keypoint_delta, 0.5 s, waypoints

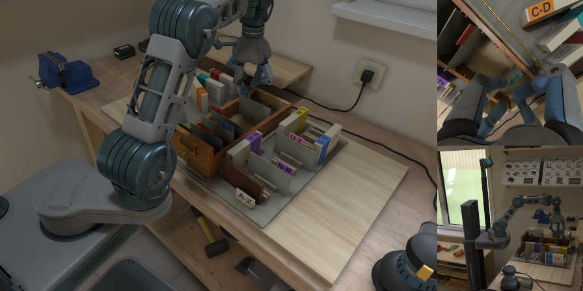R 101 451 804, 3 100 4, 69 -5 72, 21, tips 0 -20 157, 21 0 124, 0 20 157, -21 0 124. Base. Camera 604, 1 65 76, 100 -2 0

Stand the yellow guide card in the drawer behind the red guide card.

R421491510510500485483501512t500500500i500500501m500501500r500500501 B500500500
